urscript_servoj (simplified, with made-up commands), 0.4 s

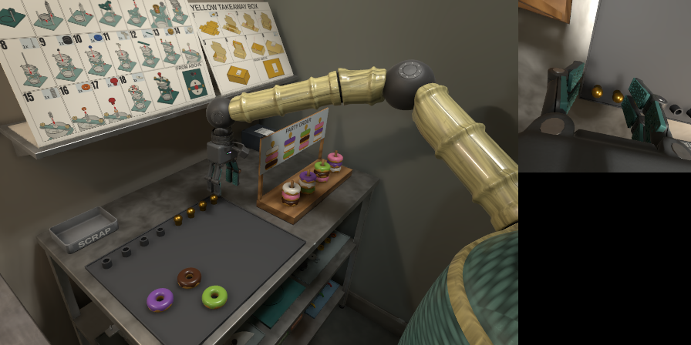R joints 118 9 56 75 -54 -73 30, 846 71 103, -1 0 -100, -37 93 1, 70. Torso joints 456. Base. Camera 30 417 647, 75 -44 -49, -48 -87 4
servoj([2.0566, 0.1608, 0.9775, 1.3076, -0.9354, -1.2767, 0.5177])
rq_move(97)
set_torso([0.456])
set_base([0.000, 0.000, 0.0000])

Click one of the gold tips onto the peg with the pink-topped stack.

servoj([1.9801, 0.0869, 0.9547, 1.1467, -0.9314, -1.2723, 0.4497])
set_base([0.000, 0.000, -0.0003])
